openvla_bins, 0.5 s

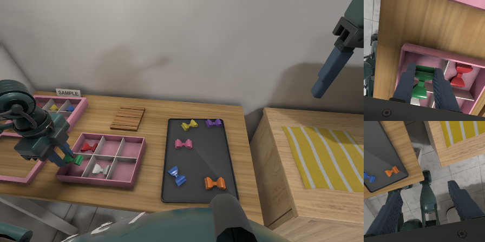R 252 -44 268, 0 69 72, 98 16 -15, 68. L -328 102 492, 0 69 72, 9 -72 69, 26. Base. Head 12 46. Camera 493, 0 -69 -72

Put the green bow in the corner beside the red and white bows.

128 128 128 128 128 128 157 127 148 150 128 127 129 60 128 128 128 128 128
